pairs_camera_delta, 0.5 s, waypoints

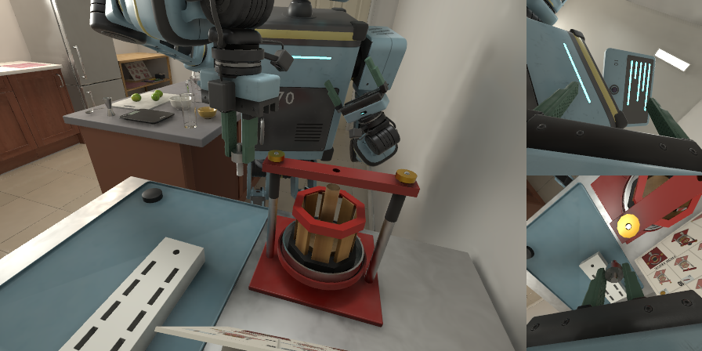R -38 -39 418, -3 86 50, 80 32 -50, 27. L 222 -265 677, -57 -77 -29, 65 -20 -74, 110. Base. Camera 1337, 3 -86 -50

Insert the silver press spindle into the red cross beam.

R: position x=+61 y=-38 z=-23 rotation rx=+0.8 ry=-29.5 rz=-17.2 grip=-11 | L: position x=+0 y=+0 z=+0 | base forward=+0 left=+0 turn_left=+0.0
